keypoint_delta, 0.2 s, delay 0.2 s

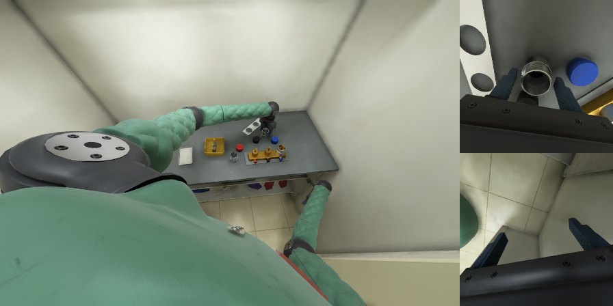R 567 1101 350, 0 100 0, 78 0 62, 110. L 252 830 745, 0 100 0, 61 0 -79, 66. Base. Head 34 55. Camera 1678, 0 83 56, 100 0 0

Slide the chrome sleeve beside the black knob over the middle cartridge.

R500500500 L500500501466500544534501456 B500500500
